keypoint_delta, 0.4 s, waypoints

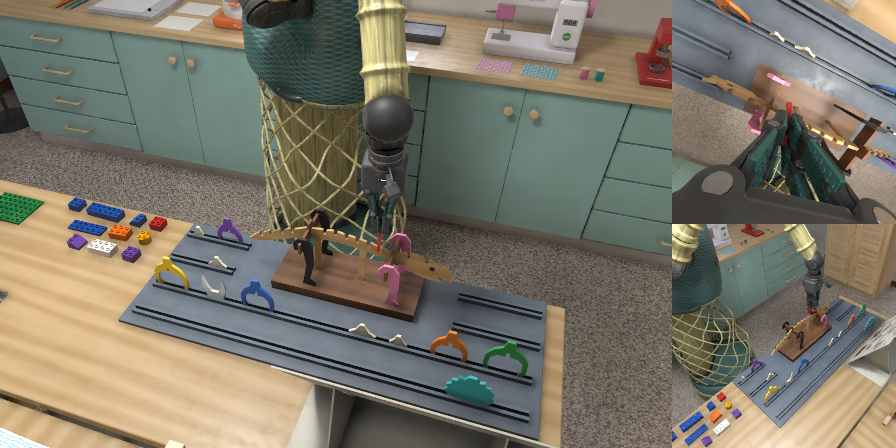R 86 719 838, 0 100 0, -98 0 18, 6. Base. Camera 935, 0 66 75, 100 1 0

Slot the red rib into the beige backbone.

R500533500494500500506500503 B500500501
